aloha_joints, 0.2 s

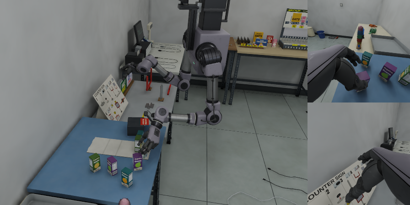R joints 2 -4 129 135 78 -100, 520 -283 1100, 70 -10 -71, 10 -97 23, 96, tips 15 -12 123, 26 105 124, 5 106 125, -16 106 122, -40 102 103. L joints -13 7 108 -40 -69 119, 425 419 960, 63 8 -77, 11 -99 -1, 54, tips 15 -12 125, 24 -81 126, 5 -81 125, -11 -40 66, -27 -38 59. Torso joints 577. Base. Camera 494 1604 1865, -10 -88 -47, -100 9 3
[-0.223, 0.119, 1.879, -0.694, -1.201, 2.082, 0.56, 0.015, -0.012, 0.125, 0.024, -0.081, 0.126, 0.005, -0.081, 0.125, -0.011, -0.040, 0.066, -0.027, -0.038, 0.059, 0.031, -0.062, 2.252, 2.361, 1.358, -1.742, 1.00, 0.015, -0.012, 0.123, 0.026, 0.105, 0.124, 0.005, 0.106, 0.125, -0.016, 0.106, 0.122, -0.040, 0.102, 0.103, 0.577, 0.000, 0.000, 0.000]

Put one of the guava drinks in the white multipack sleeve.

[-0.211, 0.114, 1.864, -0.711, -1.223, 2.121, 0.57, 0.015, -0.012, 0.125, 0.024, -0.082, 0.126, 0.005, -0.082, 0.125, -0.011, -0.040, 0.066, -0.027, -0.038, 0.059, 0.031, -0.061, 2.252, 2.362, 1.359, -1.742, 1.00, 0.015, -0.012, 0.123, 0.026, 0.105, 0.124, 0.005, 0.106, 0.125, -0.016, 0.106, 0.122, -0.040, 0.102, 0.103, 0.577, 0.000, 0.000, 0.000]
